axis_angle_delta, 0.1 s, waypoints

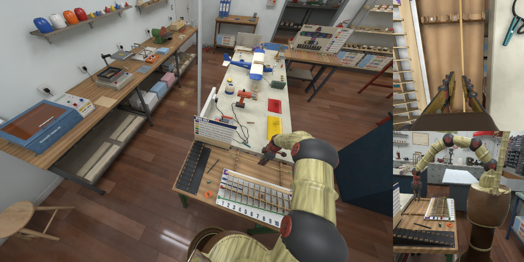R 702 98 85, -1 0 -100, 96 27 -1, 17. Base. Camera 45 238 1040, 51 36 -78, 58 -82 0

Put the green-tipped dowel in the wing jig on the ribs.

position: 1.1 0.3 -0.7; rotation: 0.14 -0.96 -0.22 0.8
base: 0.0 0.1 0.0
